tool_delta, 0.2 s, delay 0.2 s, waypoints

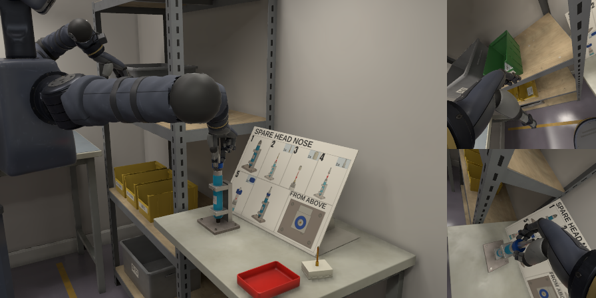R -20 331 1147, 0 100 0, 22 0 98, 25, tips 15 27 124, 24 67 125, 6 67 125, -10 41 56, -22 41 52. L -361 144 1372, 0 100 0, -71 0 -71, 96, tips 15 12 123, 21 -106 124, 4 -106 125, -13 -107 122, -28 -104 102. Base. Camera 532, 0 25 97, 100 1 0

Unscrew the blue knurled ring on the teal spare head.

R500501500501500427486t501514497i499493498m500492497r500502499l500500500 L499500500 B500500500
